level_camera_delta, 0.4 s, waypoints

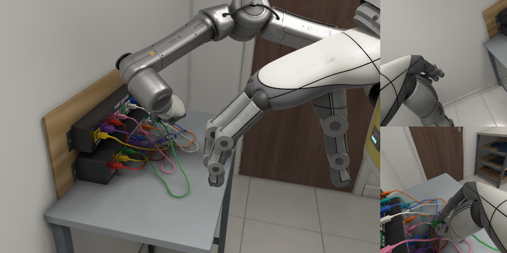R -78 425 874, -42 74 52, 84 10 54, 0, tips 17 41 134, 21 62 135, 7 49 67, -11 47 60. L 97 189 285, 0 100 0, 100 0 -8, 104, tips 9 10 133, 25 -112 135, 6 -113 135, -11 -113 131. Base. Camera 585, 2 46 89, 100 -4 0

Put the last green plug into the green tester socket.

R480495540504466492501t502524490i502474488m500500500r500500500 L500500500500500500500 B500500500
